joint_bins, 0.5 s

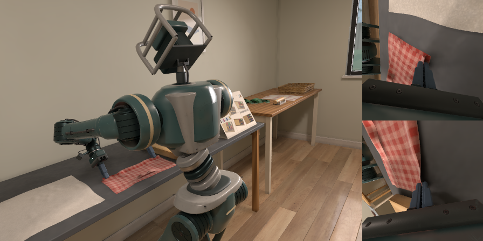R joints 71 23 -88 65 -80 103 -47, 434 -146 819, -57 0 -82, 82 0 -57, 2. L joints 81 21 -109 62 -64 94 -52, 440 150 818, -58 0 -82, 82 0 -58, 2. Torso joints 380. Base. Camera -569 630 1336, 68 -69 -25, -73 -68 -8

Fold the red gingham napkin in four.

143 160 136 202 121 117 166 0 158 162 132 209 113 105 172 0 128 128 128 128
